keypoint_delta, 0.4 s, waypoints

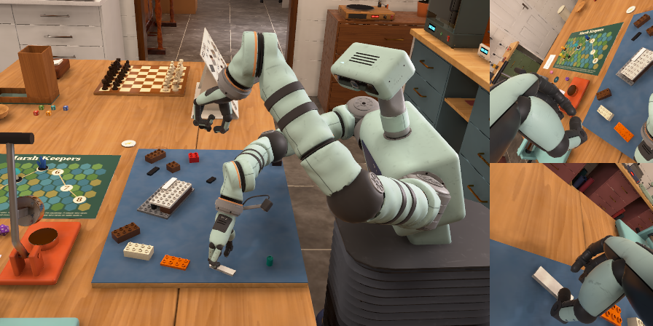R -30 730 815, 0 100 0, -47 0 -88, 15, tips 14 20 90, 14 59 92, 5 37 62. L -53 407 829, 0 100 0, 92 0 -40, 0, tips 15 -30 90, 15 -48 92, 5 -37 62. Base. Camera 775, 2 50 87, 100 -3 0

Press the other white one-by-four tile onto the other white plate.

R499500502498500495502500503t500500500i500500500m500500501 L500500500500500500500500500t500500500i500500499m500500500 B500500500
